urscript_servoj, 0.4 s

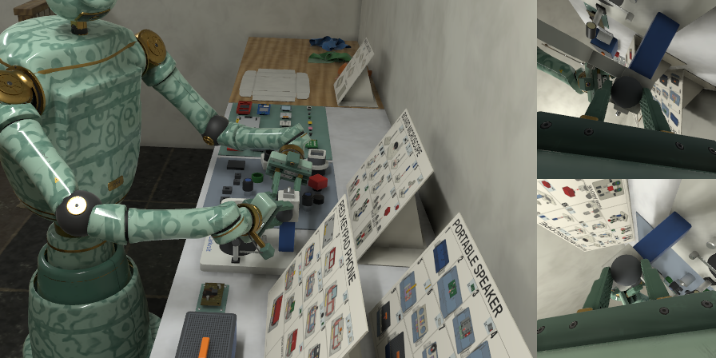R joints 62 17 -57 62 130 -54 55, 621 32 141, 19 93 -31, -45 -20 -87, 41. L joints 38 24 -18 84 112 -77 155, 588 117 141, 31 -89 -33, 88 40 -25, 40. Torso joints 285. Base. Camera 1117 -1066 826, -39 81 -44, 89 45 3
servoj([1.0906, 0.2915, -0.9900, 1.0795, 2.2619, -0.9465, 0.9539]) # right
rq_move(160) # right
servoj([0.6696, 0.4113, -0.3128, 1.4580, 1.9547, -1.3511, 2.7009]) # left
rq_move(161) # left
set_torso([0.285])
set_base([0.000, 0.000, 0.0000])

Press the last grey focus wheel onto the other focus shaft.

servoj([1.0899, 0.2979, -0.9866, 1.0793, 2.2628, -0.9448, 0.9543]) # right
rq_move(131) # right
servoj([0.6673, 0.4186, -0.3088, 1.4592, 1.9630, -1.3564, 2.7005]) # left
rq_move(118) # left
set_base([0.000, 0.000, 0.0002])
